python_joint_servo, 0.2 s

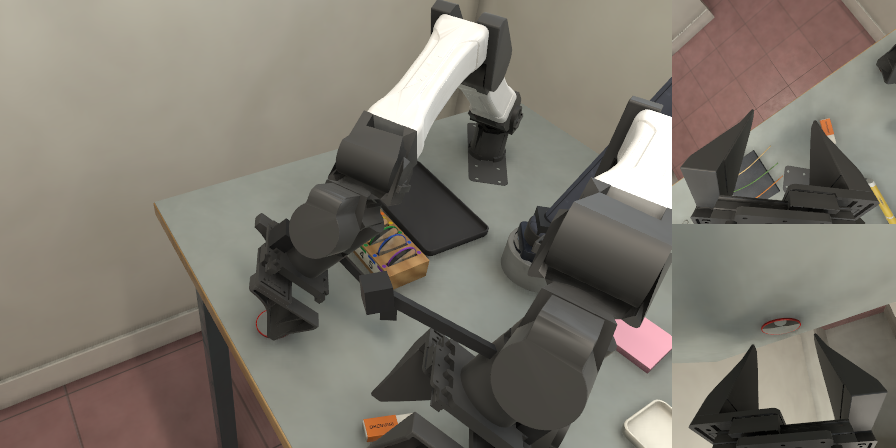R joints 66 50 59 42 124 46, 354 182 31, 67 14 -73, -19 98 1, 75. L joints -63 -53 137 72 68 112, 217 389 157, 50 18 -85, -9 -96 -25, 75. Camera 241 663 621, 7 -74 -66, -99 -15 6
right.servo_j([1.145, 0.877, 1.031, 0.727, 2.162, 0.795])
right.gripper.move(0.075)
left.servo_j([-1.104, -0.933, 2.397, 1.251, 1.193, 1.963])
left.gripper.move(0.075)

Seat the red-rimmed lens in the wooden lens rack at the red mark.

right.servo_j([1.145, 0.880, 1.031, 0.726, 2.162, 0.795])
